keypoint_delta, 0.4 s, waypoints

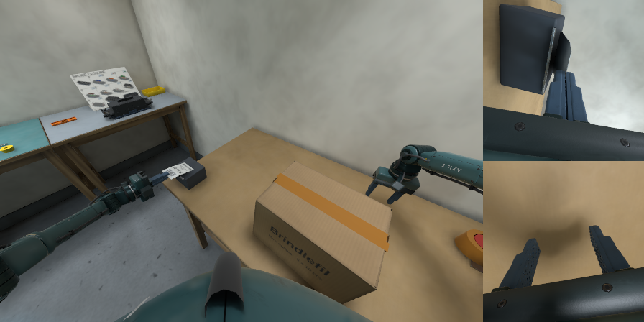R 536 516 382, 0 100 0, -85 0 52, 62. L -324 499 480, 65 10 76, 7 -99 8, 0. Base. Head -4 41. Camera 599, 0 66 75, 100 0 0

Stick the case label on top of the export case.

R500500500 L499440496499513500497512498 B500500500
